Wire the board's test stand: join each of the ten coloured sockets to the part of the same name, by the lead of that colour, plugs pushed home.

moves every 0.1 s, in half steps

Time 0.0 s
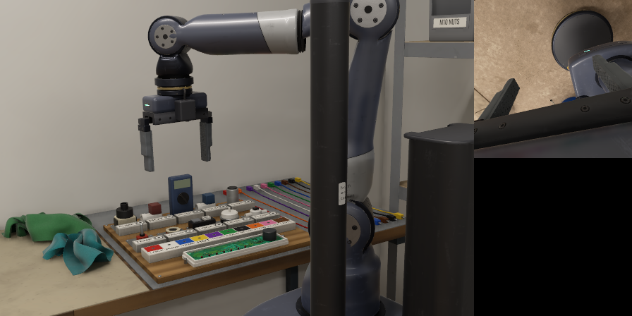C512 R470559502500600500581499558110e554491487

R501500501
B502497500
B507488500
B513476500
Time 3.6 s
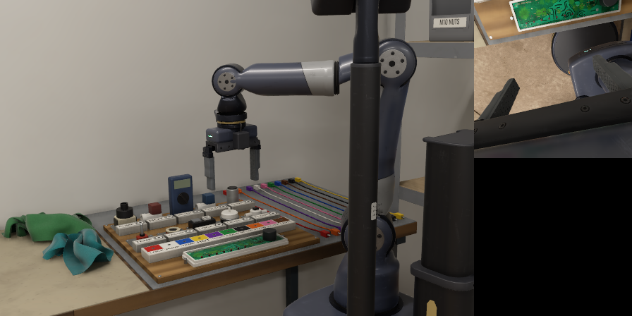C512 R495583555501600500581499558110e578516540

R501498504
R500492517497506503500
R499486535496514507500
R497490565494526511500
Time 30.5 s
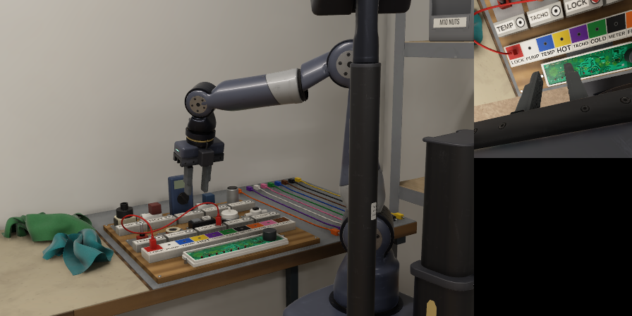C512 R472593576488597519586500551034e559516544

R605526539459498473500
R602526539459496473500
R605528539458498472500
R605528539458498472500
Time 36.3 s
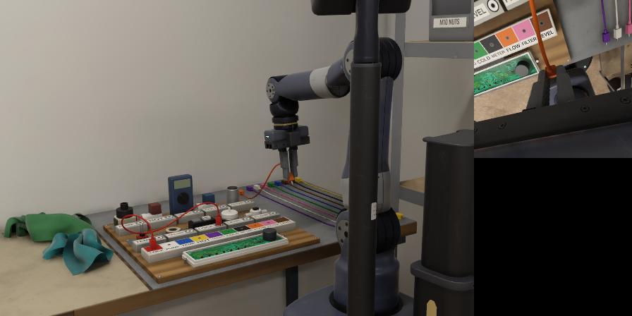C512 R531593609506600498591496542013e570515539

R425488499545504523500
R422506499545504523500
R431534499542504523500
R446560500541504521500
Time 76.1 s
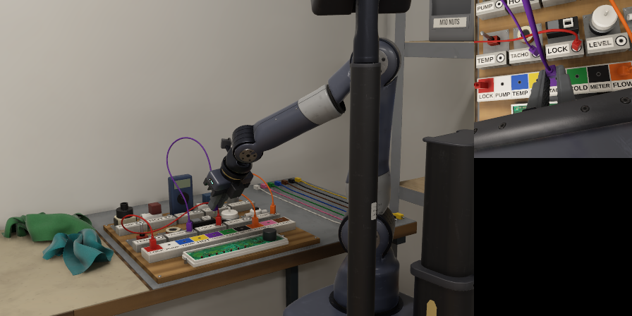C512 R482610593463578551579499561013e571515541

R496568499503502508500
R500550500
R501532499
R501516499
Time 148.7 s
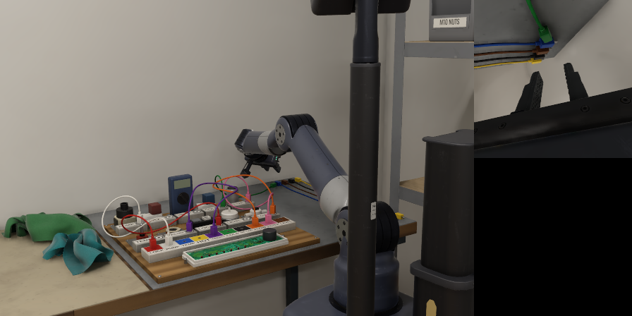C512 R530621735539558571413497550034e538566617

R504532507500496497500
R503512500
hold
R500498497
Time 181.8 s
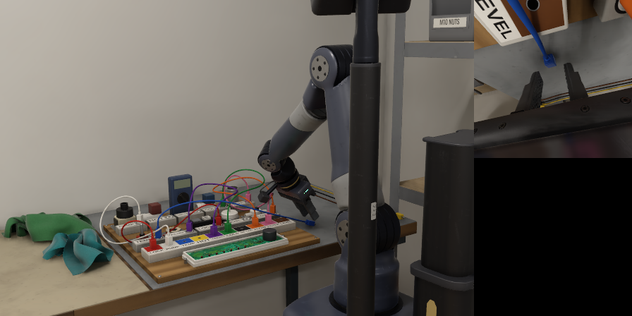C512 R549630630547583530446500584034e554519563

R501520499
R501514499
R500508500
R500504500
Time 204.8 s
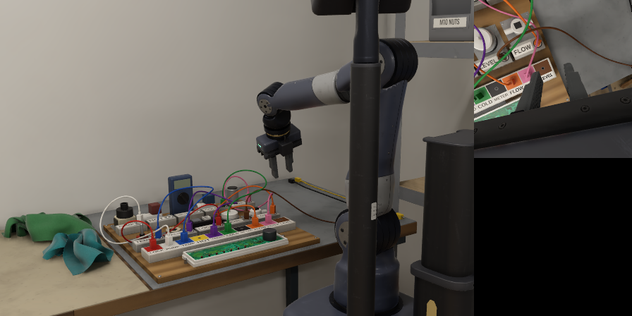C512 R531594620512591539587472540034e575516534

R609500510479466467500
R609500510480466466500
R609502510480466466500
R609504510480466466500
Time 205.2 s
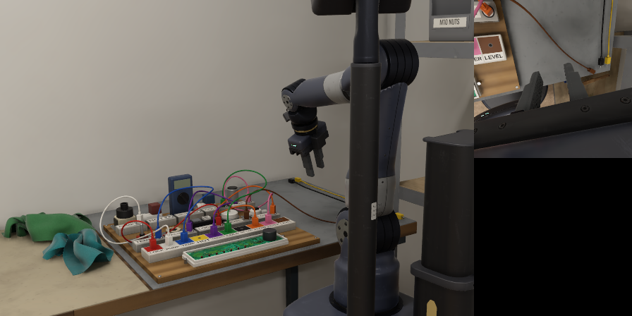C512 R554594622525592529566462565034e574516530

R609508510480466466500
R609512510480466466500
R609520513479466467500
R607528511479468467500
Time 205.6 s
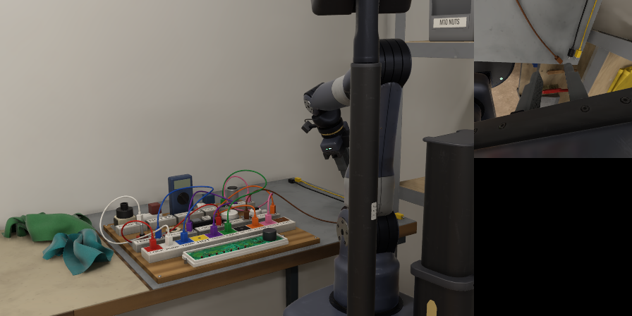C512 R575595623538589524542461582034e571516531

R602540511480470469500
R595554510483470472500
R583570510484472473500
R568582508486476475500
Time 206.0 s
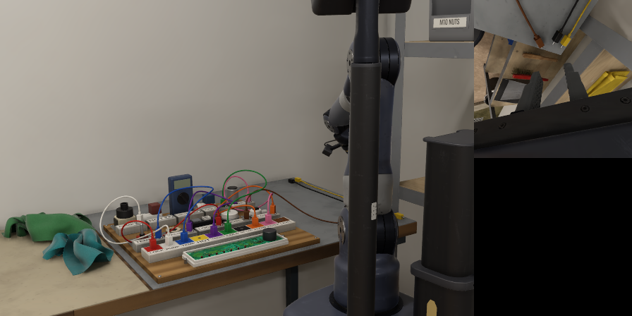C512 R598607625552583521512469594034e569515539

R545586508489480480500
R525580506493486487500
R510558501497492492500
R503538500
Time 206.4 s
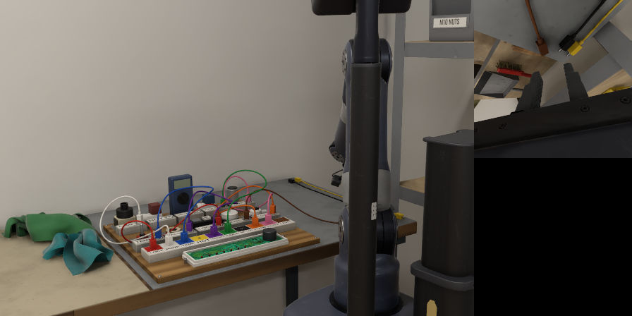C512 R604623626558578522498474597034e569516554

R500516500
R500506500
hold
hold
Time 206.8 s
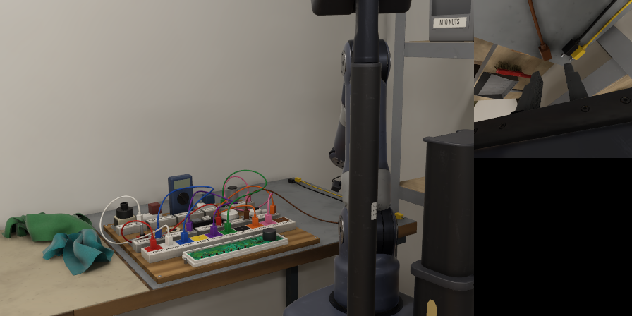C512 R604625626558578522498474597034e569516556

R501502501493504493491
R500506503486510483500
R500510506482510479500
R500510503482510479500
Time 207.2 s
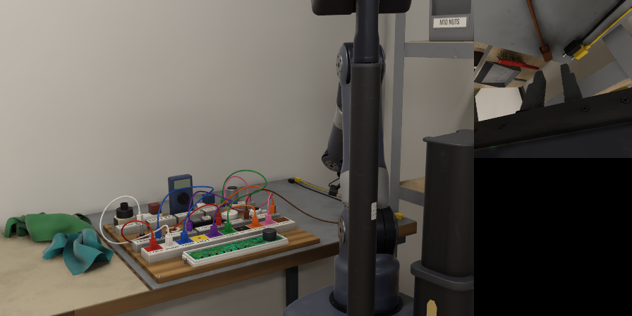C512 R604626627565574514500481598025e568518565

R501508501482512479500
R501508501482510479500
R501510501482510479500
R501510501483510480500
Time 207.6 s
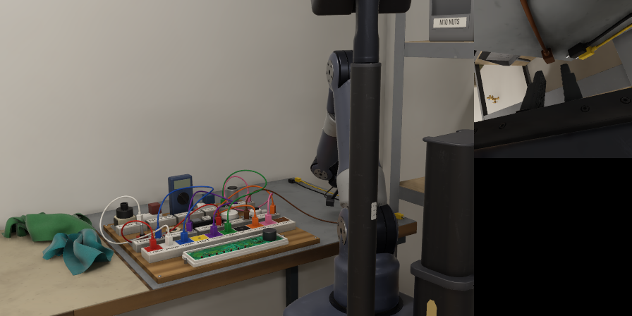C512 R605629627578562498507496600025e565523578

R500516500489506486500
R500520500
R500520500
R500514500
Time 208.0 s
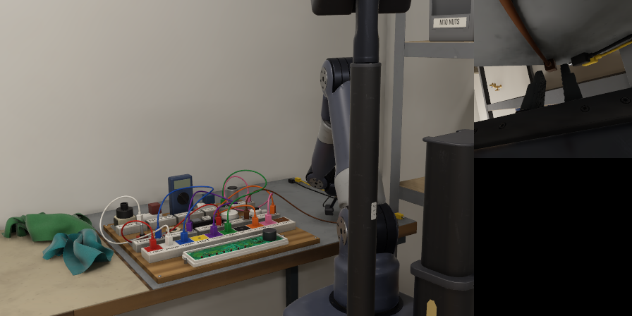C512 R605633627582557492509500600025e563527586

R501508499
R501504499
hold
hold
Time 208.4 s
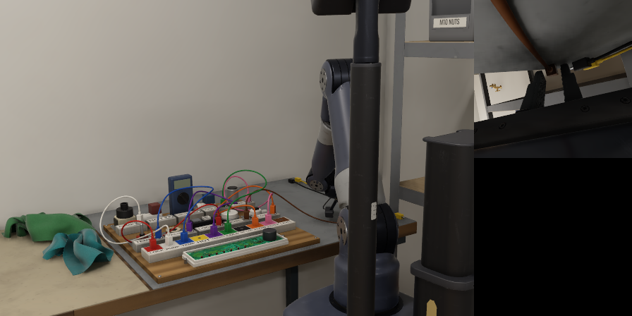C512 R605634627582557493509500600025e563528587

R500500500500500500475
hold
hold
hold
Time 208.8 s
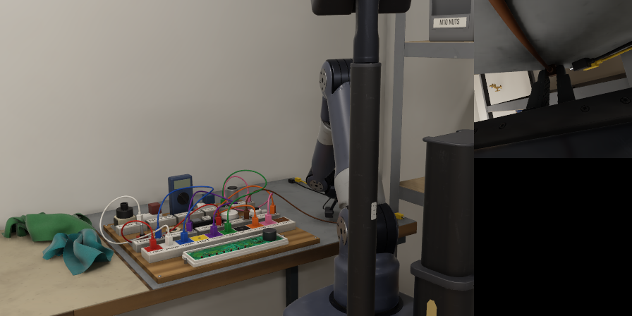C512 R605634627582557493509500600013e563528587

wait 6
R500500497
hold
hold
hold
R500480497
R494458497500502503500
R470438496507504513500
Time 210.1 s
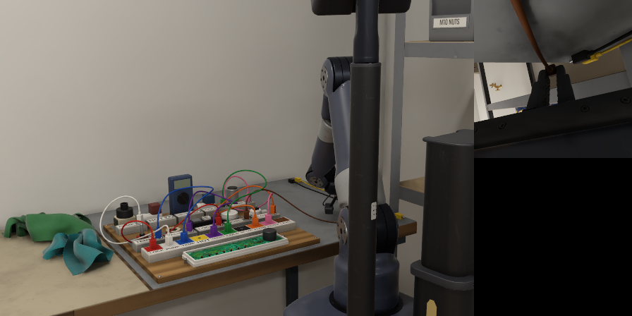C512 R604630627581558492510500600013e563525583

R442428493511508523500
R424426489517512534500
R415432489518516541500
R417438490520518545500
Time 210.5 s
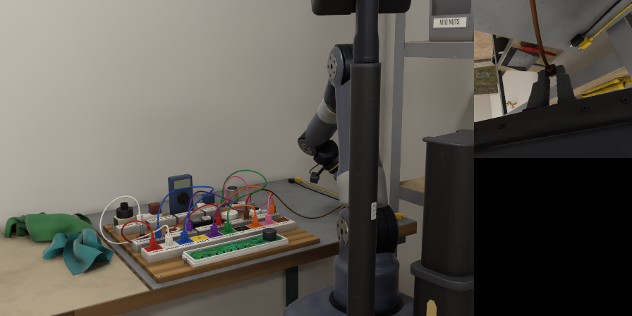C512 R591616626569572494517493598013e564518563

R419444490521518547500
R425448490521518547500
R425448490521516547500
R428450493521516547500
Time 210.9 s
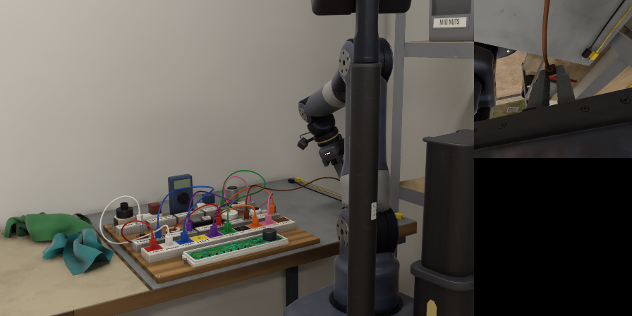C512 R573603623537593501535486593013e568515546

R426450492523518548500
R428454493521518547500
R426456492521518547500
R421460492521518547500
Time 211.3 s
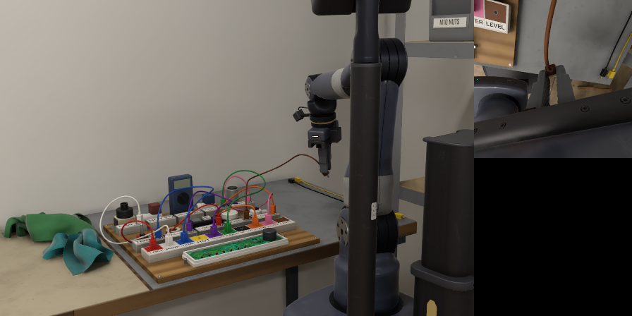C512 R556592622504599514552486584013e571516532

R415466492521516547500
R405484490521516547500
R405506490520516545500
R415542492518516544500
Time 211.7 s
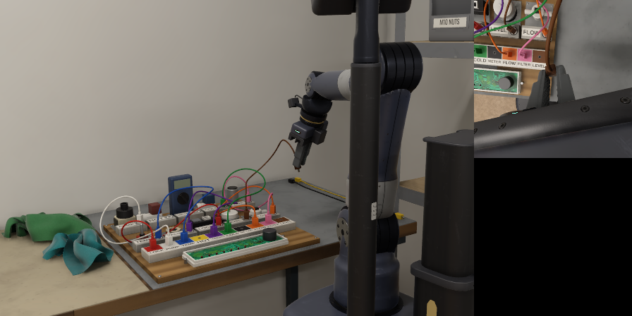C512 R537589620475592531566493575013e575518521

R436576496518514538500
R463598497511510525500
R484604499506504511500
R496592501
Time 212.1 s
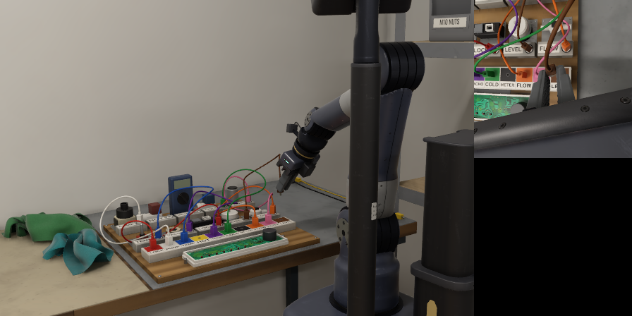C512 R527607619460582541572500570013e575517525

R501572501
R503550500500500500500
R503530500
R501514499
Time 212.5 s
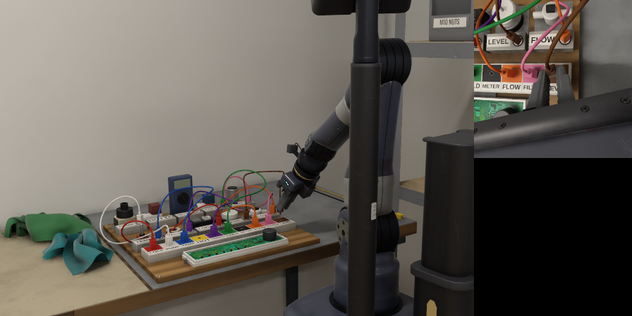C512 R528619619460582541572500570013e572515533

hold
R500500500
hold
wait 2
R501506501
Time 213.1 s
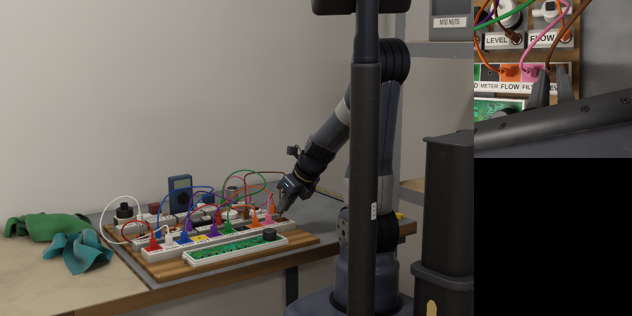C512 R528620619460582541572500570013e572515534

R503512503
R503514503
R501514501
R500516500
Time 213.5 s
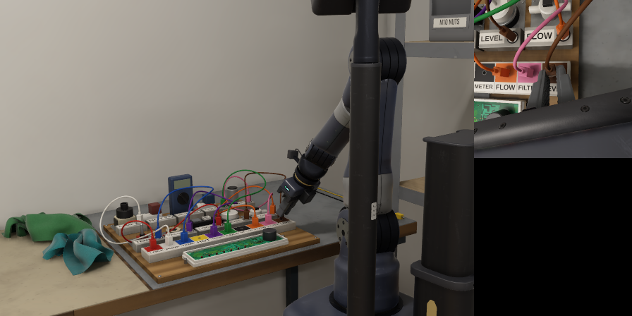C512 R528622619460582541572500570013e571515536

R500516500
hold
R500516500
hold
hold
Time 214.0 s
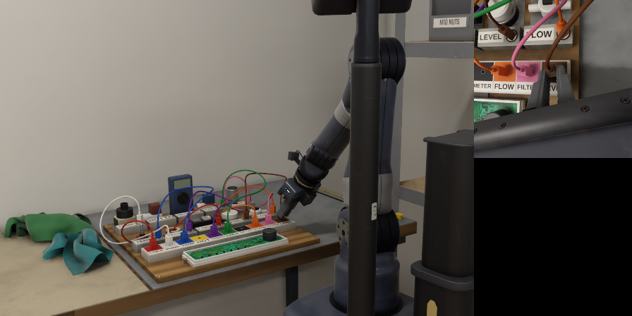C512 R528623619460581542572500570013e570515537

R499514501
R499520501
R499524501
R499524501499500499500
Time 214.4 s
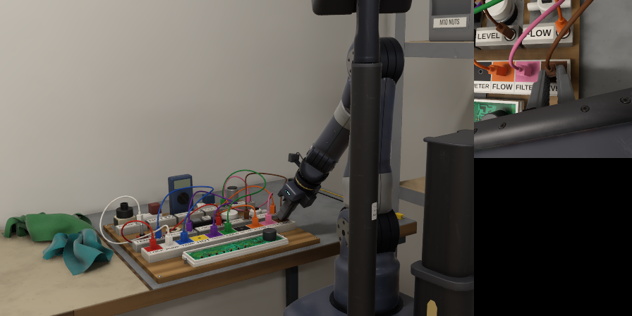C512 R528625619459581542572500570013e570515539

hold
hold
hold
R499510501
R499502501496500499510
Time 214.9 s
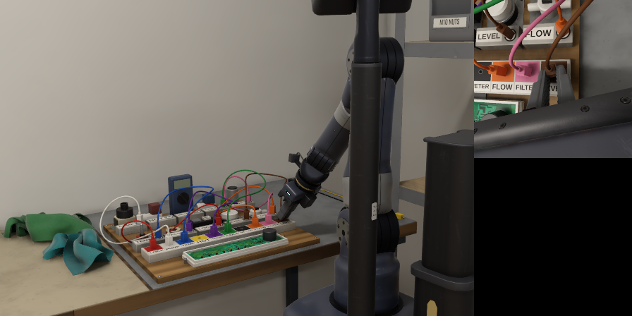C512 R528625619459581543572500570013e570515538

R499500501
R499500501499500499500
hold
hold
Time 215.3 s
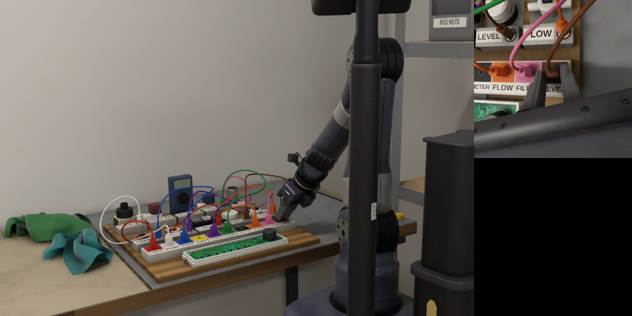C512 R528625619460581542572500570023e570515539

hold
R508484492
R516462484499502501500
R518430482496508507500
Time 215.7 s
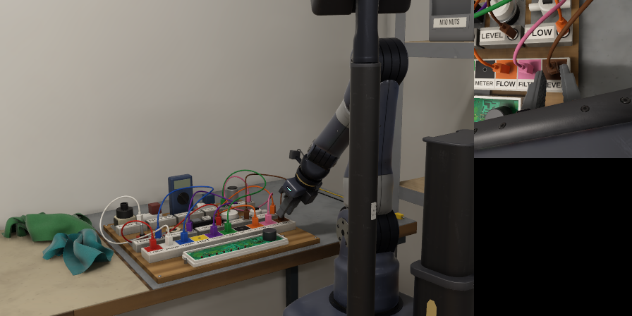C512 R529621617459581541572501569023e572516533

R516408484490516513500
R511396494483526520500
R504396510479532527511
R504412538476536530500
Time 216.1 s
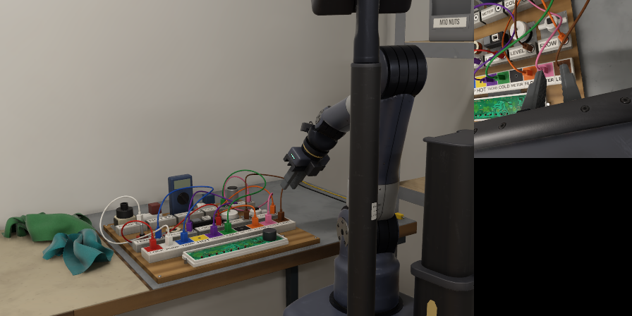C512 R532600616455580540582518555024e574519516

R506436565476536530500
R509462585477536531500
R510480589479536530500
R510494586479536530500
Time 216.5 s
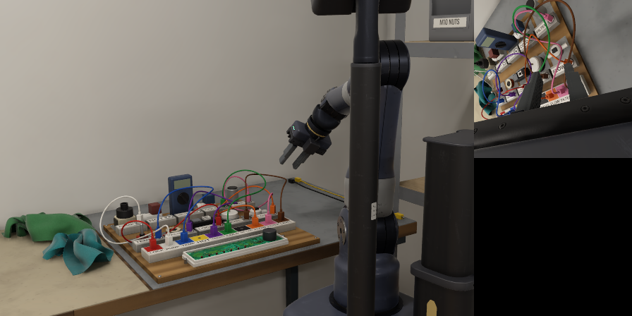C512 R533590632449576540586544526034e570516529

R509500582479536530500
R510506581479536530500
R510508581479538530500
R509508579479538530500
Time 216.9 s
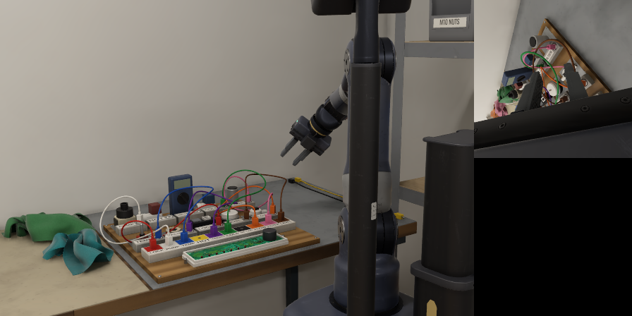C512 R535591650444571542576564494034e569515547

R510506578479536530500
R510508578479536530500
R509508574479536530500
R509508576479538530500
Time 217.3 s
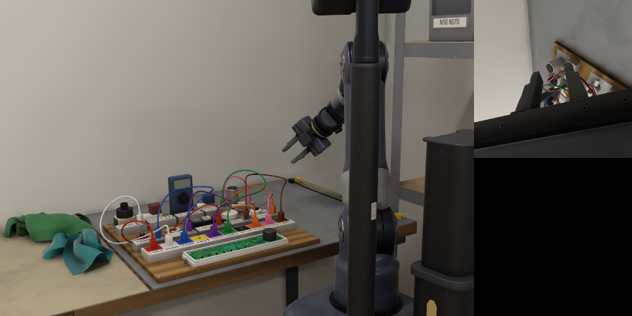C512 R537593667441566547554575463034e570517562

R510506575479536530500
R510506575479536530500
R509506574479536530500
R509508576479538530500
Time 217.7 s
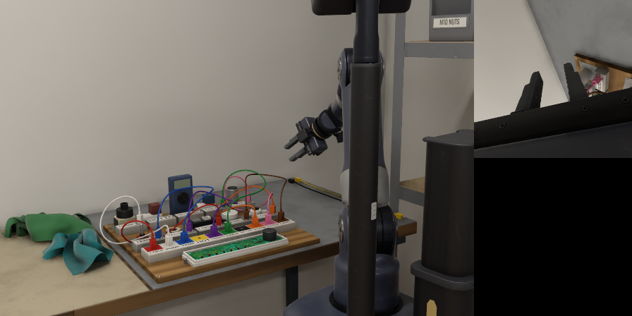C512 R539595683441561553524576440034e570522575

R510508575479538530500
R510506575479536530500
R511506576479536530500
R511508576479536530500
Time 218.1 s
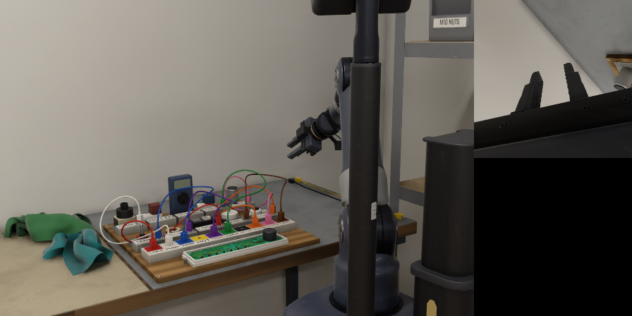C512 R541597700443557559489566426034e571527587

R510508578479538530500
R510510581477538531500
R510514583477538531500
R513520586477538531500
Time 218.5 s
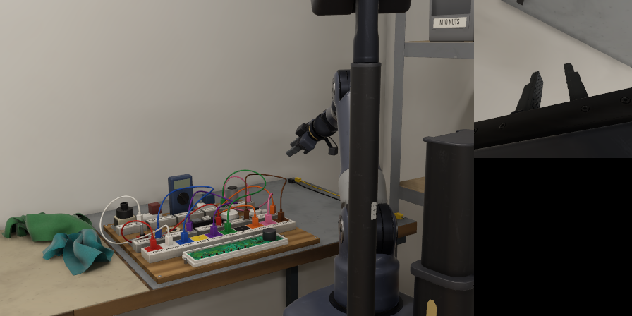C512 R544600718448555565455547424034e571536600

R513522583479536530500
R513530586479536530500
R511540588479536530500
R511556582479536527500
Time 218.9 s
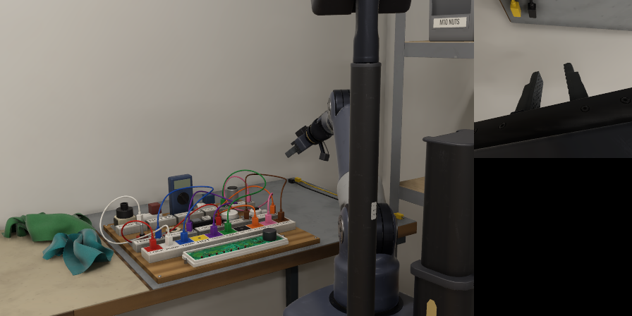C512 R546607737454556569428521434034e571551614

R510568575480534525500
R509574557484528521500
R507572535489520517500
R504552516496512510500
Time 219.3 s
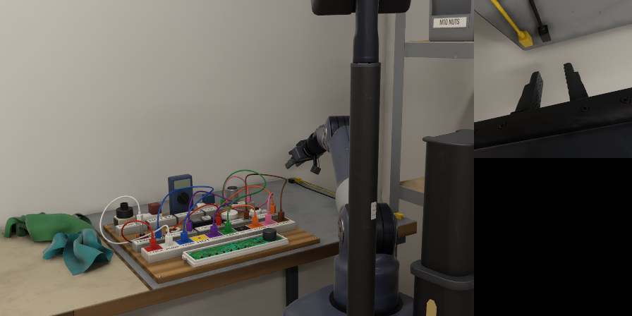C512 R548623749459558571414501449034e570569625

R501532504
R500514497
hold
hold
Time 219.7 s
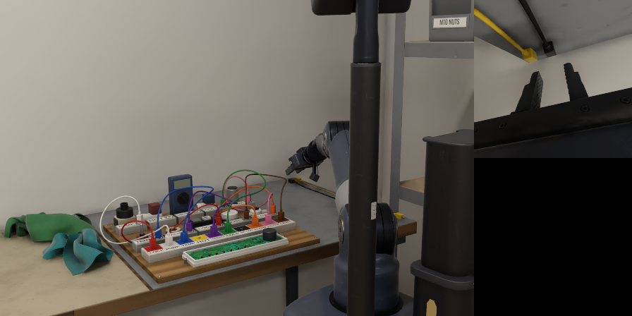C512 R548628750460557571413500451034e570571626

hold
hold
hold
R500496497
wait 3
R496510496500500500489
R493524493500502500500
